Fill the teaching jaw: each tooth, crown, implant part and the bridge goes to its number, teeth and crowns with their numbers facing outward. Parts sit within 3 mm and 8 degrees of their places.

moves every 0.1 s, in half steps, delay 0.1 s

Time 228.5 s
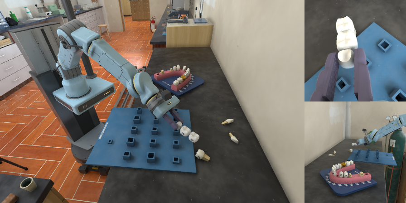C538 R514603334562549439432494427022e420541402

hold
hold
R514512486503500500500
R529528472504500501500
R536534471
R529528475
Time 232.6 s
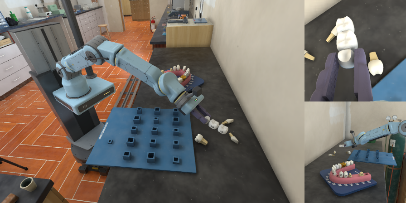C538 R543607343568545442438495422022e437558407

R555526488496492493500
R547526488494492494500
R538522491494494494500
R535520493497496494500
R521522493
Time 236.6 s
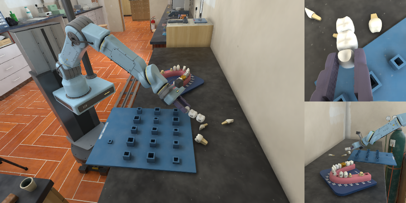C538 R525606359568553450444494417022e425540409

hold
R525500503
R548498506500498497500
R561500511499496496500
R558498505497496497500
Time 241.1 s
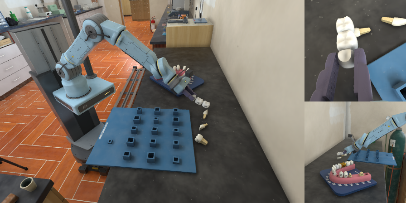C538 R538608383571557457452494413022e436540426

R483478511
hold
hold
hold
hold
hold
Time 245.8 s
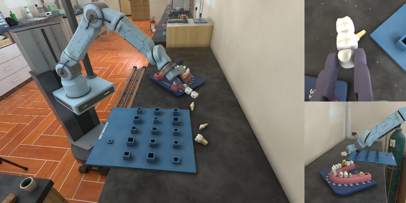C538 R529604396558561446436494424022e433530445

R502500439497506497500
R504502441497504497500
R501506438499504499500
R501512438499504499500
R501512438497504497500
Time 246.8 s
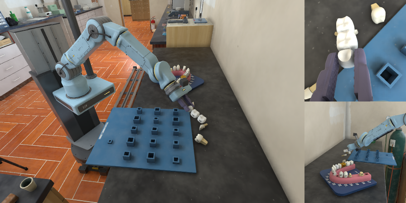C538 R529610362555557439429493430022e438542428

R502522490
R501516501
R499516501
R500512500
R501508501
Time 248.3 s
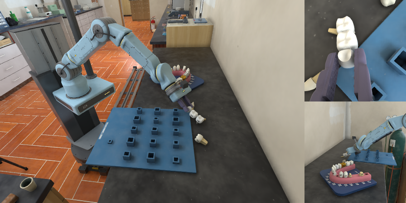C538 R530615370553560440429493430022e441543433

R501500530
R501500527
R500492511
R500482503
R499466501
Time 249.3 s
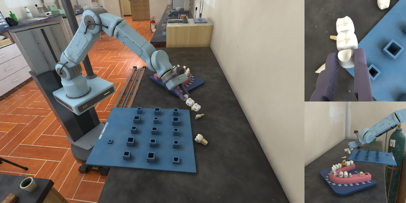C538 R525602375553561441429493430022e434534435

hold
R500498500
R500498500
hold
hold
R494500497
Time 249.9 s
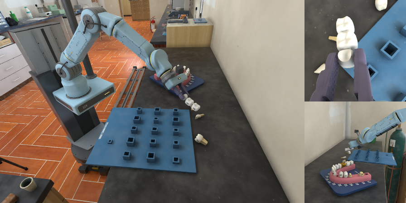C538 R525602374553561441429493430022e433533434

R489500494499500501500
R476498490498498507500
R466500485497498511500
R448498475496498515500
R433498471495496521500
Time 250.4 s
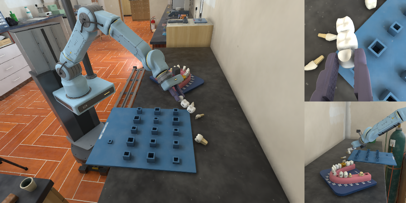C538 R519602371550563440430487429022e431531433

R414496463495494527500
R403498458495494530500
R393498453495490530500
R388498453498488530500
R390496456502484525500
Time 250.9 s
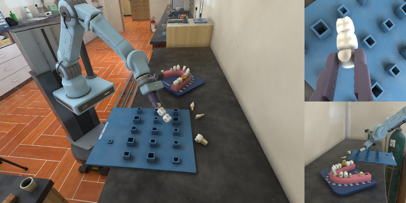C538 R493602360537571440442467425022e417523426

R392496457504480521500
R413498468505478511500
R439500481508478503500
R447500482508480500500
R452500485509480497500
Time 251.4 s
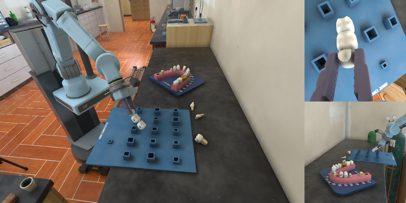C538 R470601352538578451462464415022e396517416

R463502491510478493500
R472506494510478487500
R476506495510478485500
R476506498512476483500
R477510500512476478500
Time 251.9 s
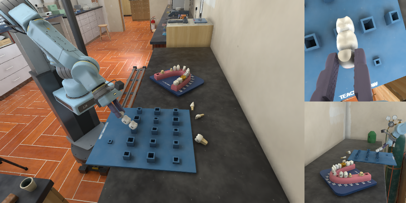C538 R461603350553578467478475406022e376519403

R482514504513474470500
R484516507513474468500
R483516505512476469500
R487516507510480470500
R487518507509482469500
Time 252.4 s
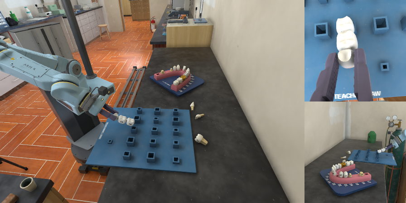C538 R456606352577563490496489401022e347541381

R487518507509482469500
R484520504508484470500
R482522504508486470500
R482522504508486470500
R482522501505488473500
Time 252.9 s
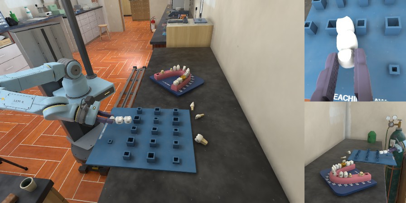C538 R451612353592540507509495401022e327579369

R482522501505490476500
R487516501503494483500
hold
hold
hold
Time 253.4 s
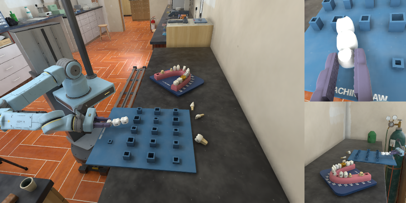C538 R448615353596525513515496401022e321607370

R500502500
R500512500e499508501
R500524500499498499500e503512500
R500528500e501522501
R501528501500500500500e501524501
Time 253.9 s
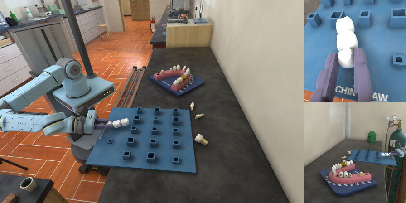C538 R448619353596525514515495401022e321608370

R500520500
R500514500
hold
hold
R500504500499500501510
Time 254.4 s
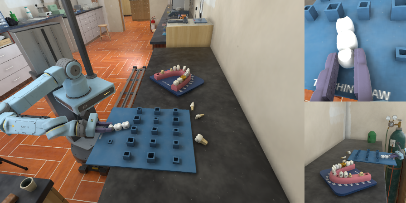C538 R448623353596525514515496401022e321613370

R500504500500500500508
R500502500500500500500
hold
hold
R500498497
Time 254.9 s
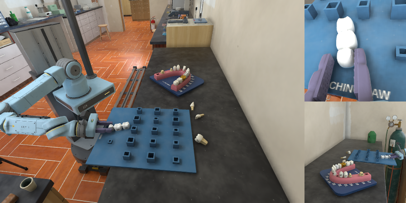C538 R448623353596525513515495401030e321613370

R501494496
R501482496
R500466497
R500442500
R500422500
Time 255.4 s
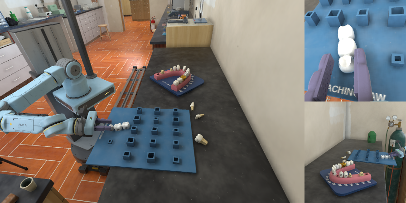C538 R448618353596525513515495401030e322610370

R500404500
R500396500
R500398500e506448500
R500404500
R500426500e510472499
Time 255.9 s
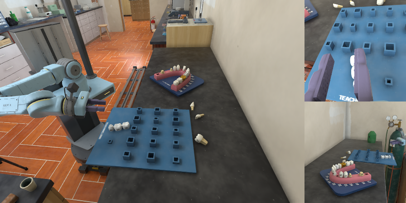C538 R448591353596525513515495401030e322593369

R501448501e509490497
R501476499
R500492500
hold
hold
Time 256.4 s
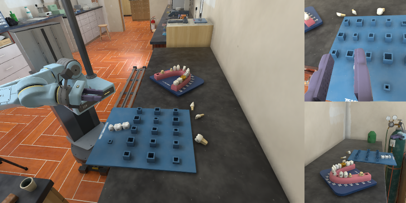C538 R448582353596525513515495401030e324589369

hold
R503502500
R506502500
R510502502497500500500
R514500503494502500500
R518500505492502500500
R524502507492500500500e514480497
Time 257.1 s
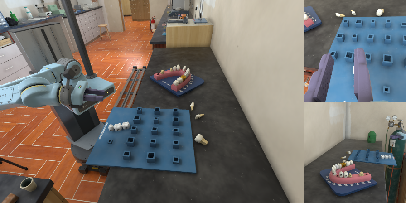C538 R451582353596525512515493401030e325588369

R528504509490500498500e517476497
R532502510487502498500
R534502512484502498500
R539502515484502498500
R541502516483500497500
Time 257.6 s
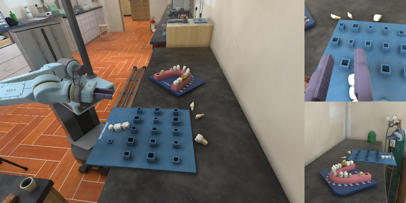C538 R459582356596525509513482403030e330581368

R542500520479498495500e531462500
R545500523476498495500e537450503
R546498528475498494500e540454503
R548500529473496493500e544452505
R548500535470494492500e545452506
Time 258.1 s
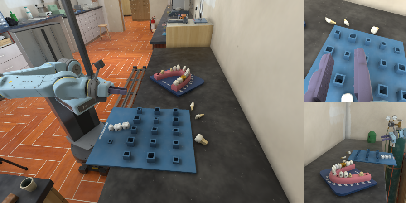C538 R471583362597523505513462409030e340571368

R548498537466492491500e549448511
R547500543463488491500e554446515
R546502545461486491500e556446518
R543504544458484491500e560444522
R540508544455480491500e562444526
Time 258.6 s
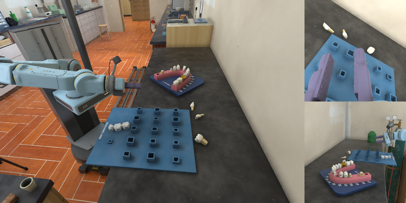C538 R484583372598516508517433428030e354557371

R535510544453478492500e560448528
R529510544455476494500e558450531
R523512541453474495500e557450536
R518514538452472496500e555454539
R511512537451470498500e552456542
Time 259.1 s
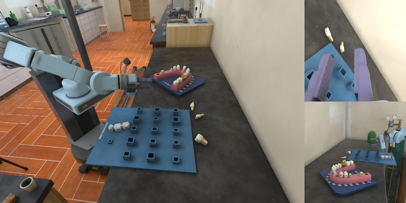C538 R493585384596516523523408468030e371542379

R504514535452468499500e549456545
R500514531453466501500e546460545
R493516527452464502500e543462547
R487518521452464505500e539464546
R481518512453464506500e535468544
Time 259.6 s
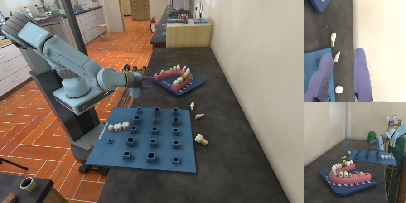C538 R493589393586530541523405520030e383531391

R477518505455466508500e533472543
R473520498457466511500e529476541
R469516491459466512500e526480539
R466516483457468514500e525480537
R464512477459470515500e521482536
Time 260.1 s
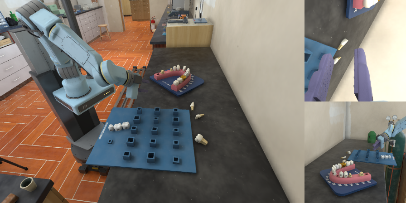C538 R486594394567556549516425564030e392524403

R461508471462470515500e521484533
R459504467463472516500e518486530
R458500465464474518500e517488529
R458496463469476519500e515490527
R458494460469476519500e515492524
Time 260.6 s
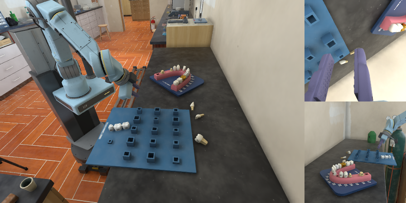C538 R475596386544581539504454589030e396519412

R460492458471478519500e512492521
R462490458473482518500e512494519
R465488458476484518500e511496517
R467486460477484517500e511498514
R468488461480486517500e510498513
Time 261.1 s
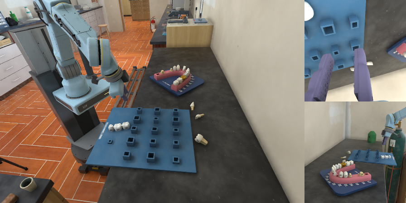C538 R464593374522595522492479597030e400517418

R471486464481488515500e510498510
R475486469483488514500e508498509
R475488471486490514500e508500509
R481488474487492513500
R485488479490494510500
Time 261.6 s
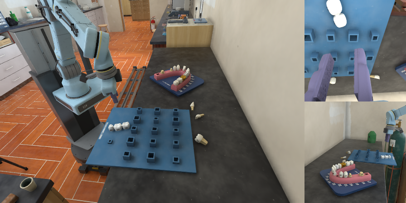C538 R456589365507599507482494598030e402517420

R487490484491496508500
R489494489494496506500
R493496493496498504500
hold
hold
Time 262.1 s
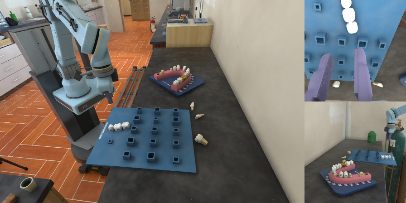C538 R453587361500600500478500598030e402517421

hold
R500512500500498500511
R499528501
R499552501
R499570504
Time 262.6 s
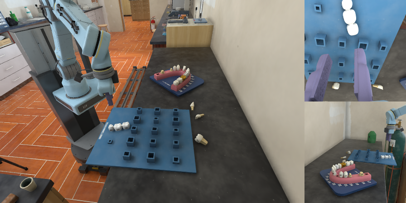C538 R453590361500600500477500597038e403517421

R500586503
R499588504500498497500
R499570504e517516489
R499546501
R501524501
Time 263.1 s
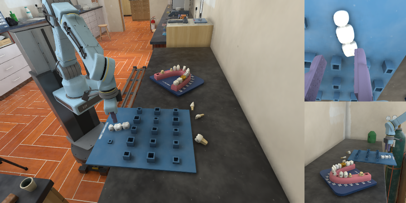C538 R453610362501600500477500597041e407521417

hold
hold
R500498500
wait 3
R499498499
hold
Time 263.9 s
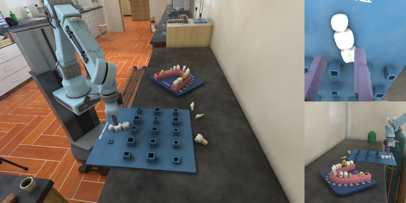C538 R453613362501600500477500597041e408522416

hold
hold
R501508501500504500500
R501516501501506501500
R500524500
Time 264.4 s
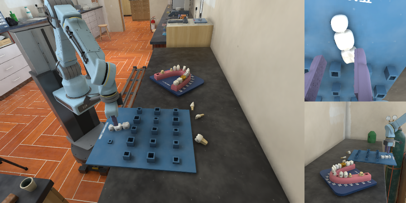C538 R453614362501600500478500598041e408522416

R500526500500502500500
R500526500
R501526501
R500526500
R500522497
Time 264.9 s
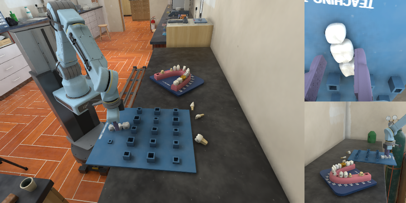C538 R453621362500600501480500598041e410525414

R501516496
R501510496
hold
hold
R499500499500500500460
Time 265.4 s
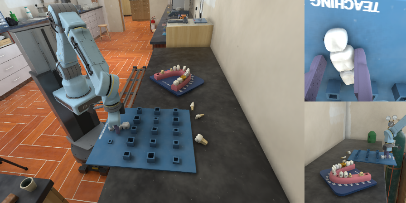C538 R453624361500600501480500598041e411527412

hold
hold
hold
hold
hold
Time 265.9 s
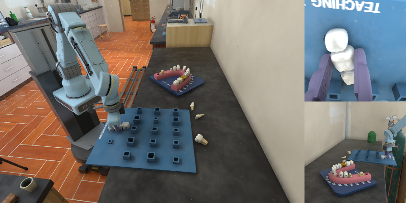C538 R453624361500600501480500598030e411527412

R501494501
R501486501500502500500
R504472507499506501500
R511464517500514500500
R525462537500528500500
R535466556500546500500
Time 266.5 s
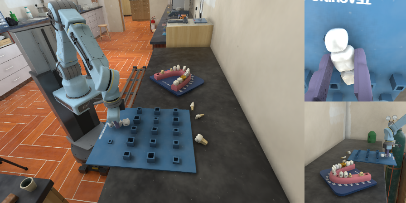C538 R454619363500600500485500599030e411524415

R546474576500560500500
R554482584500570500500
R557488590501574501500
R557490593501576501500
R557488590501576501500
